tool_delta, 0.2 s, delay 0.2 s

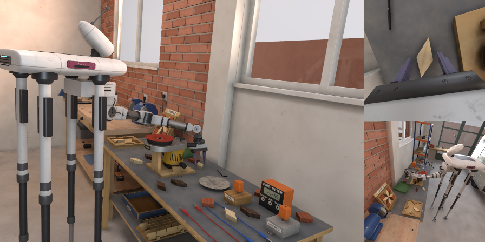R 175 612 1774, 16 94 -31, -87 -1 -49, 64. Base. Camera 646, 2 19 98, 100 -9 0

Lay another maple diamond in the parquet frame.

R500500501500500500464 B500500500
